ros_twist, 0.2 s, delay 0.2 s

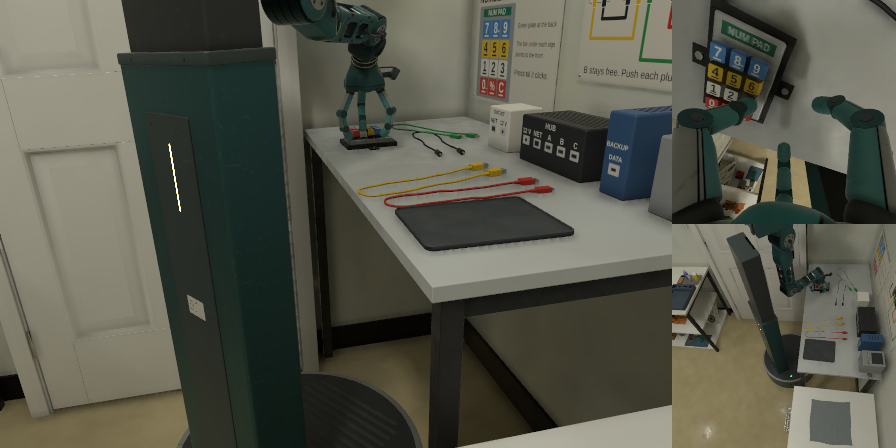R 388 118 50, 3 3 -100, -68 -74 -4, 74, tips 0 -44 151, 39 23 152, -40 23 152. Base. Camera -521 -652 269, 67 65 -36, 68 -73 -4

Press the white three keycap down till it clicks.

twist: {linear: {x: -0.019, y: 0.107, z: 0.006}, angular: {x: 0.00, y: 0.00, z: 0.00}}
gripper: {position: 0.078}
thumb: {thumb_x: 0.000, thumb_y: 0.000, thumb_z: 0.000}
index: {index_x: 0.000, index_y: 0.000, index_z: 0.000}
middle: {middle_x: 0.000, middle_y: 0.000, middle_z: 0.000}
cmd_vel: {linear: {x: 0.000, y: 0.000}, angular: {z: 0.00}}
